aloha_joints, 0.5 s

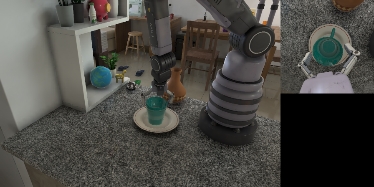R joints -34 48 142 -117 21 31, 254 96 87, 18 -27 -95, -85 -53 0, 92. Camera 9 702 493, 40 -77 -49, -88 -47 2
[-0.601, 0.842, 2.485, -2.037, 0.373, 0.544, 1.00]

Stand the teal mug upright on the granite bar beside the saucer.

[-0.599, 0.898, 2.470, -2.127, 0.394, 0.639, 0.84]
